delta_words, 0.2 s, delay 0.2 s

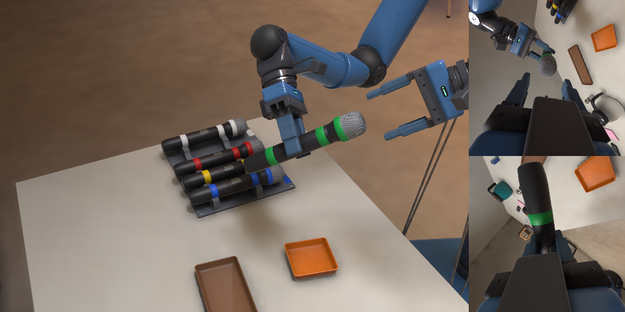R 89 629 845, 20 62 -76, 44 64 63, 35. L 233 538 816, -86 49 13, 38 78 -49, 66. Base. Camera 916, -3 60 80, 100 5 0

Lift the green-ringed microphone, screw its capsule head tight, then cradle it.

R left 53 down 31 away 90 tipaway 9 ccw 3 tipleft 15 close 9 L right 20 up 12 near 2 tipaway 0 B500500500
